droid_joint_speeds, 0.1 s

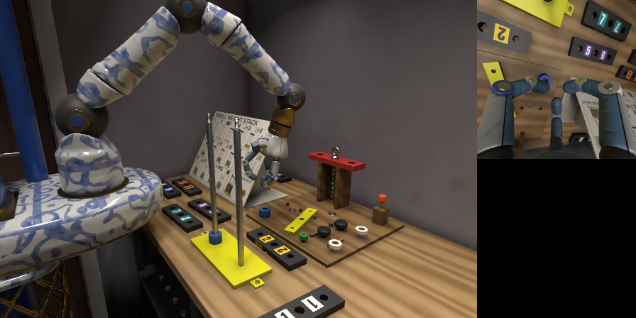R joints 19 42 -2 93 9 64 -105, 473 -116 122, -26 22 -94, 20 96 17, 24, tips 0 -20 132, 17 10 133, -17 10 133. Torso joints 578. Base. Camera -6 -786 431, 50 82 -28, 85 -53 -3

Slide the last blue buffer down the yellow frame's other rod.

[0.32, 0.26, 0.18, -0.14, 0.20, -0.06, -1.08, 0.83, 0.000, 0.000, 0.000, 0.000, 0.000, 0.000, 0.000, 0.000, 0.000, 0.003, 0.000, 0.000, 0.00]
